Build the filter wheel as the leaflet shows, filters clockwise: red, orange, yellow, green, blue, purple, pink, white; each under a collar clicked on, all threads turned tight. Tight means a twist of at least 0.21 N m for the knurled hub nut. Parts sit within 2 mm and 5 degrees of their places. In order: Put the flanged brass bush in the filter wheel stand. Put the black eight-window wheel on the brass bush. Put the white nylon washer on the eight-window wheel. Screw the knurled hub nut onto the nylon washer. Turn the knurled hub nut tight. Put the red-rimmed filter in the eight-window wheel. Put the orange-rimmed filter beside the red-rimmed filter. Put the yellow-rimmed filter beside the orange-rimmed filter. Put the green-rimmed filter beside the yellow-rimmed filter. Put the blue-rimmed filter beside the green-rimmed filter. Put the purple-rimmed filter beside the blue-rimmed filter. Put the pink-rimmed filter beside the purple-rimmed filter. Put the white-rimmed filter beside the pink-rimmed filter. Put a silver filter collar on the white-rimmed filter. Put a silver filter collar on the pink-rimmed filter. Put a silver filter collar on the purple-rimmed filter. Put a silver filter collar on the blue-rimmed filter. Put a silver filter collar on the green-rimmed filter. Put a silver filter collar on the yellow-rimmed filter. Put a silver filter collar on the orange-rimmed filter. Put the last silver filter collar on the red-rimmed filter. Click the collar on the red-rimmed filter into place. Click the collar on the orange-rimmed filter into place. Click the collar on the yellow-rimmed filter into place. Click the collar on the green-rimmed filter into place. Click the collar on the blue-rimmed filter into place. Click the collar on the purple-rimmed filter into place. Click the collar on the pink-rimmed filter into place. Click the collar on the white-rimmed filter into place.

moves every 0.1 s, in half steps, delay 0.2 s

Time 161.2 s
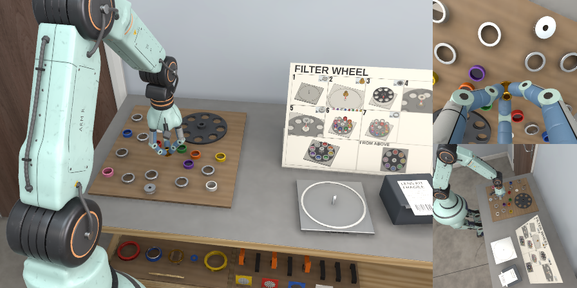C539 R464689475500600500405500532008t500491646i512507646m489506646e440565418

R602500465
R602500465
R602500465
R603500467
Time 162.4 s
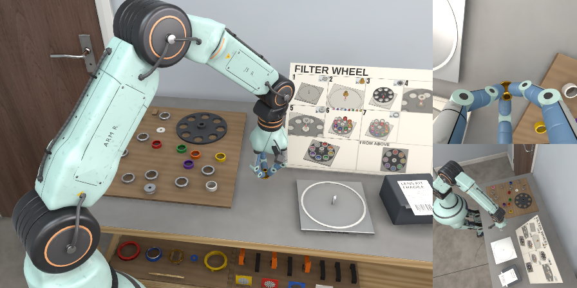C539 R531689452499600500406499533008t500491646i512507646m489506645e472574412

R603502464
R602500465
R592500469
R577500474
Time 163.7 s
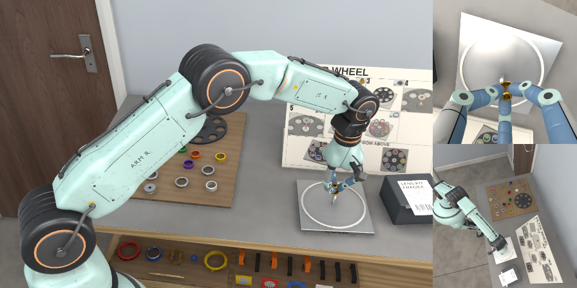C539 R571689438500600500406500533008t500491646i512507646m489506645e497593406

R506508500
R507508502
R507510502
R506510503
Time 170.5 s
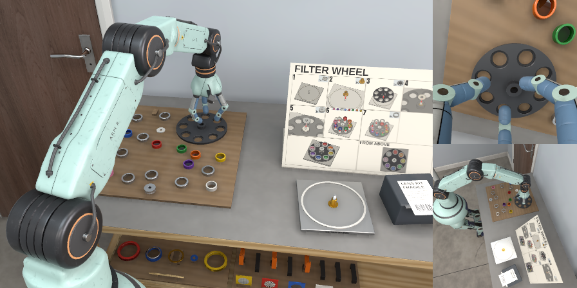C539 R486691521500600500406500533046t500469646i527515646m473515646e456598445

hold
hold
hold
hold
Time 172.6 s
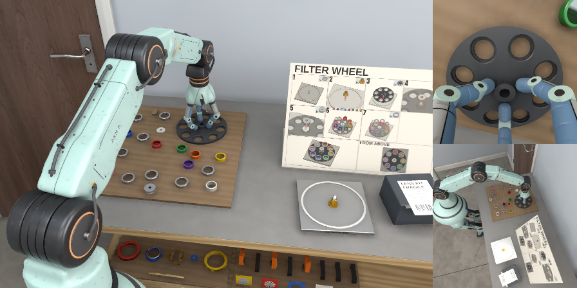C539 R482702524500600500406500533034t500476646i522512646m478512646e455605449

Rt500502500i496498500m503498500
Rt500498500m503498500
Rt500501500i500501500m500501500
Rt500510496i488494494m512494494
Rt500521491i477487486m523487486
Rt500522488i473484482m527485482
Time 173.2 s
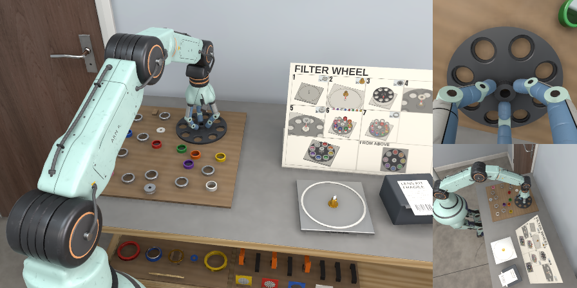C539 R482702524500600500406500533028t500478647i519511647m481510647e455605449

Rt500517491i478487487m522488487
hold
Rt500516492
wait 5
R500496500
R500488500
R500474500
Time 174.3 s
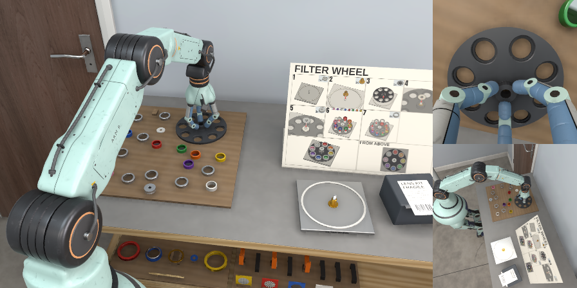C539 R482702524500600500406500533023t500482646i518510646m483510645e455605449

R501456499
R515448478
R536458448500498500500t500519490i475487484m524486485
R552474424t500521488i472485481m527485482
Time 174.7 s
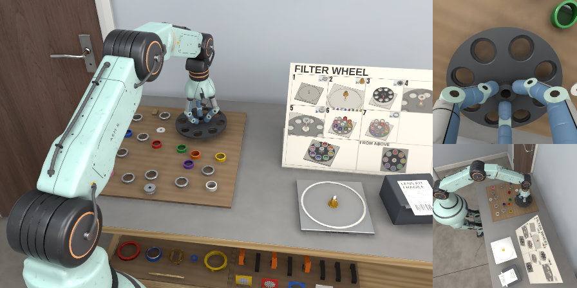C539 R482695524500600500405500533023t500482646i518510646m483510645e454602447

R558488413500498500500t500523486i469484478m529483479
R558496413t500523487i470483479
R558500413t500518490i478487484m523486483
R561502413497498500500t500512493i484490489m517491488
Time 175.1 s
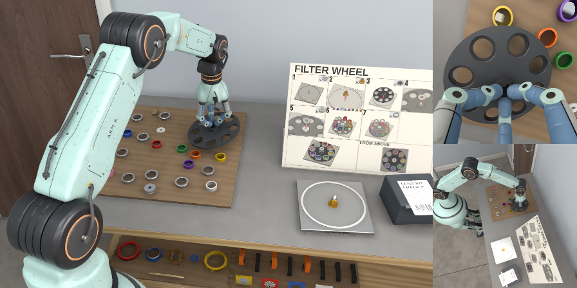C539 R493690507500600501405500531000t500493640i504503638m494503639e457590438

R560500417t500492506i509505508m493505507
R536500448t500494506i507504508m494505507
Rt500497505i506503506m496504506
Rt500503502i500500503m500501503
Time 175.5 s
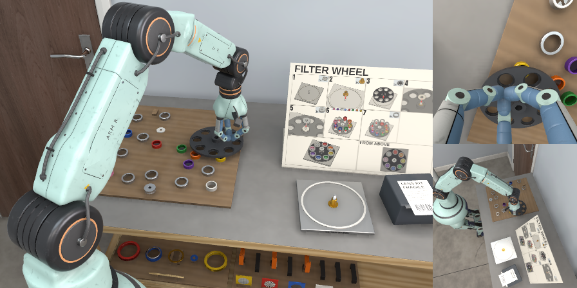C539 R506690489500600500405500531002t500490643i507504642m492504642e462582429

R500500500500500500500t500506501i497498501m503498501
R501500499t500506500i496498500m504497500
Rt500505500i495497500m505497500
R496500507t500489500i507504500m493504500
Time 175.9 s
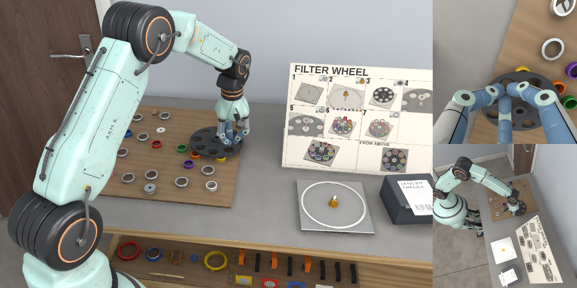C539 R506690488500600500405500531004t500492647i509505647m490506647e463581428

R484498521t500479499i518510499m482510499
R473494533499502499500i519511499m482510499
R470494539t500485500
R470494541t500493500i506504500
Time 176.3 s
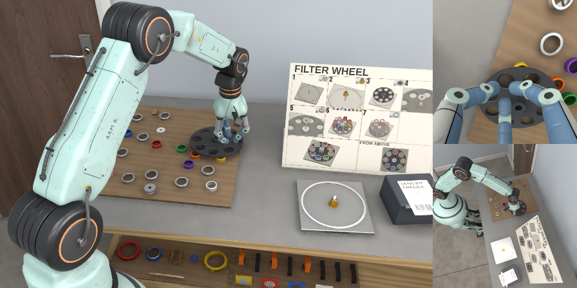C539 R504690491500600500405500531024t500479647i517510647m483510647e462582429

R467494541
R470494539501502501500m499501500
R475496532
R484496523
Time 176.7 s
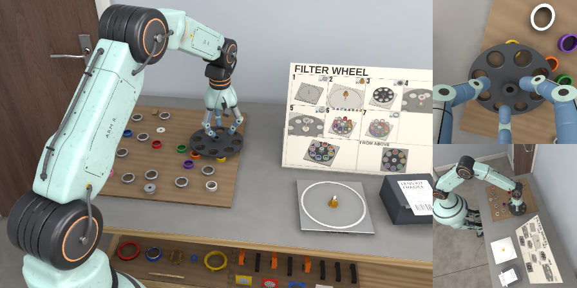C539 R497688500500600500405500532045t500469647i526516647m474515646e459584433

R491498511500500500500
hold
hold
R501526504490500501500
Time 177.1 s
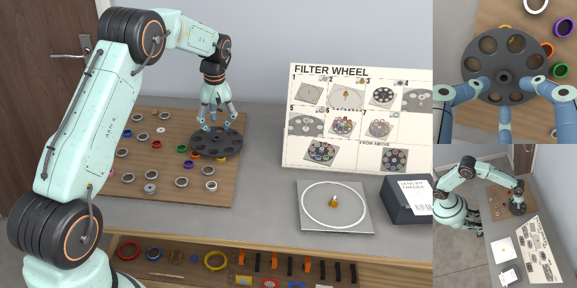C539 R494688504500600500405500532046t500469647i526516647m473516646e458586435

R503548509483502502500
R501552507487500501500
R500540500496500501500
R499526496
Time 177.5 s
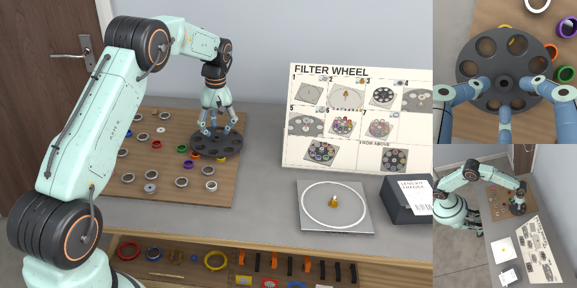C539 R494694505499600492406502533046t500469647i526516647m473516646e459592439

R500516497
R500508500
hold
hold
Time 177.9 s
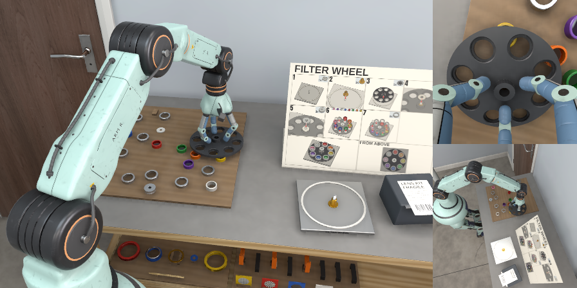C539 R494700504498600491406501533046t500469647i526516647m473516646e460596441

hold
Rt500505500i496497500m504498500
hold
Rt500505500i496497500m504498500
Rt500505500i496497500m504497500
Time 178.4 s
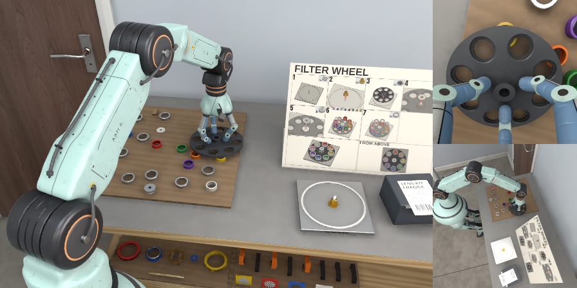C539 R494700504498600491406501533042t500471647i525515647m475515646e460596441

Rt500505500i496498500m504497500
Rt500505500i496498500m504497500
Rt500505500i495498500m504498500
Rt500499500i496498500m504498500
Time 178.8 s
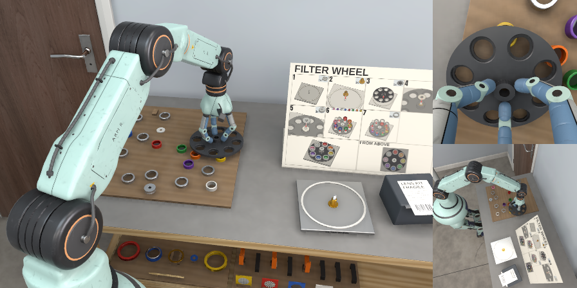C539 R494700504498600491406501533030t500477647i520511647m480512646e460596441

Rt500502499i499499499m501500499
Rt500512495i487492493m513493494
R500502500t500522489i476486484m524486485
Rt500527485i468482477m531482478
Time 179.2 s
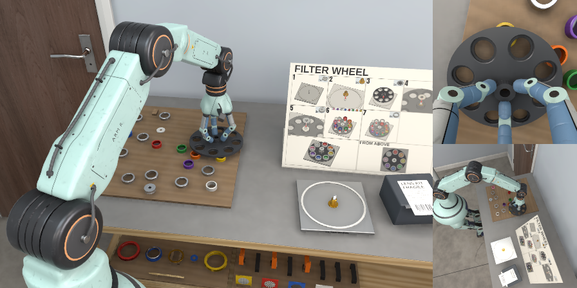C539 R494700504498600491406501533027t500479647i519511647m481511647e460596441

hold
Rt500519490i475486485m524486485
Rt500517492i478487487m522487487
hold
Rt500517491
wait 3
R500496500
R500488500
R500476500
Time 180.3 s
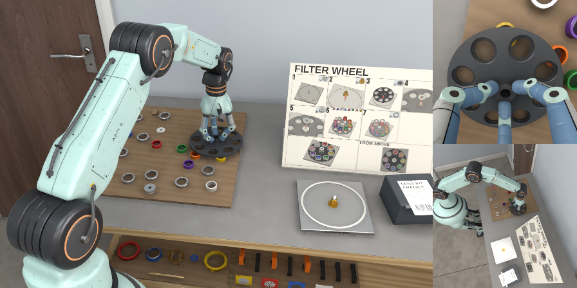C539 R494700504498600491406501533023t500481646i517510646m483510646e460596441

R500460500
R500458500504500499500
R500470497514500498500t500520489i475486484m525486483
R500484497517500498500t500522488i472484482m528484481
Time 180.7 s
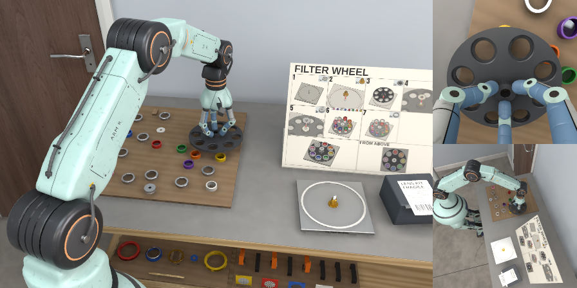C539 R494693504499600492406501533023t500481646i517510646m483510646e460594440

R500492497t500525486i470483478m530483478
Rt500524486
Rt500514492i482490486m518490487
Ri482490487
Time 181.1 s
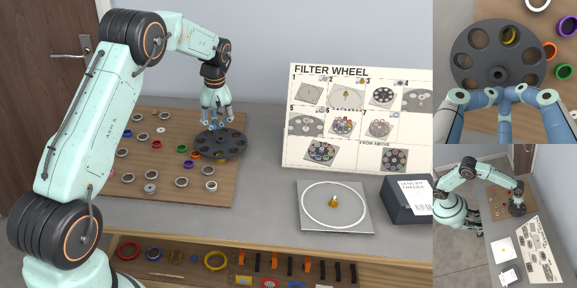C539 R494690504500600500406500533000t500493640i505503640m494503639e458587436

Rt500493506i506504507m494504507
Rt500494506
Rt500497504i504503505m496503505
Rt500502501i499500502m500500502
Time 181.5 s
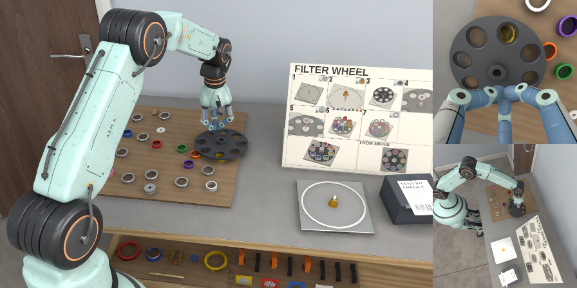C539 R494690504500600500406500533001t500490644i507504643m493504643e458587436

Rt500505500m503499501
R509500489t500505500i496498500m504498500
R521500470500498500500t500504500i496498500m504498500
R518500472t500504500i496497500m504497500
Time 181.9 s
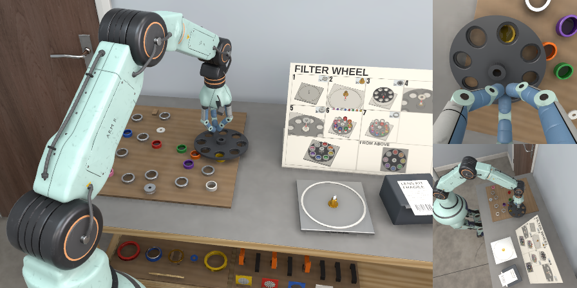C539 R494690504500600500406500533003t500491646i508505647m491505647e458587436

Rt500507497i491495495m509495495
Rt500505498i494496497m506496497
Rt500505497
R503490503t500501499i498499498m502499498
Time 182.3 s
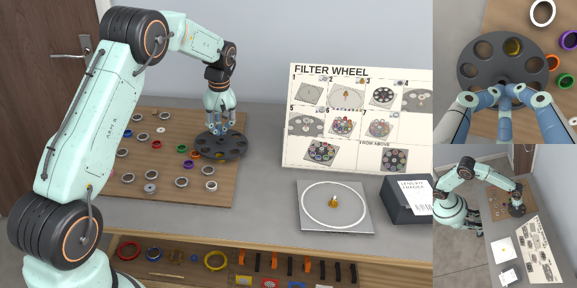C539 R497690500500600500405500532000t500493647i506504647m494504647e459585434

R507474504t500489500i508505499m492505499
R506476503t500482500i518510500m482510500
Rt500479500i519511500m481511500
Rt500485499
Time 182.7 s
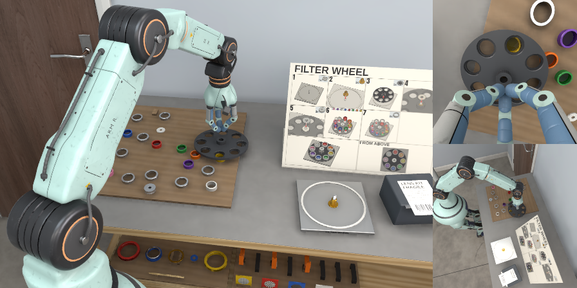C539 R498687500500600500405500532007t500488647i509506646m491506646e459585433

hold
Rt500497500
R500510503496502501500
R500538508486502502500
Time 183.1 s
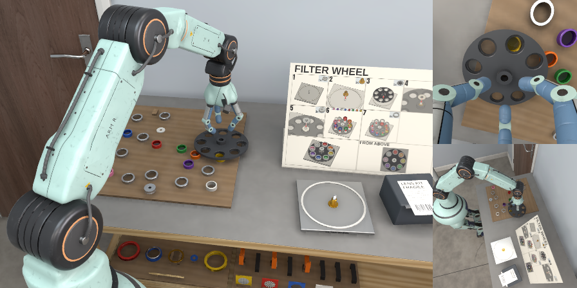C539 R498687500500600500405500532044t500470646i526515647m474515647e459584433

R500558511483500502500
R500554508490500501500
R500536500
R499522496500500500500
